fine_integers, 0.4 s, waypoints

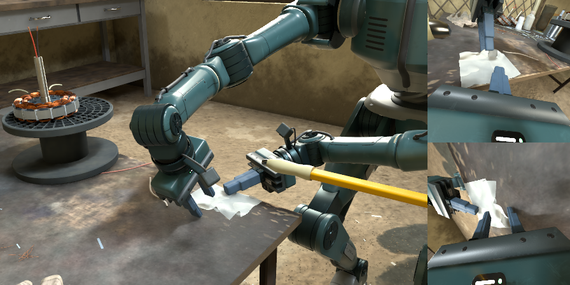R 530 -223 27, -50 -1 -87, 87 1 -50, 36. L 438 -223 13, 88 -44 -19, -45 -89 -2, 0. Camera 1075 221 432, -74 -56 -38, -60 80 -2
53023,-22316,2700,-19185,-19431,5215,3630,43785,-22273,1295,21661,-5272,17930,0

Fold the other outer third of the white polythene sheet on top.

51726,-22376,3103,-19248,-19393,5188,2863,43793,-22204,1200,21695,-5203,17805,48
